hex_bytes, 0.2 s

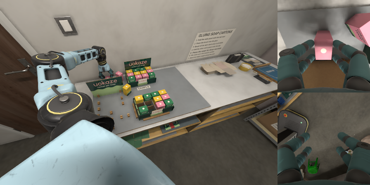R 524 375 -87, 0 100 0, 96 0 -29, 58, tips 19 -37 131, 19 37 131, -19 38 131, -19 -37 131. L -261 514 591, 1 100 0, 98 0 22, 38, tips 18 27 131, 19 -28 131, -19 -28 131, -19 28 131. Base. Head 43 50. Camera 614, 0 77 64, 100 0 0

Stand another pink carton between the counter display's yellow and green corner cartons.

8008008008008008007AD8008008008008008008008008008008008007FB800802800800800CD680080C7FB8008118008008277FB8007D87FB800800800800800
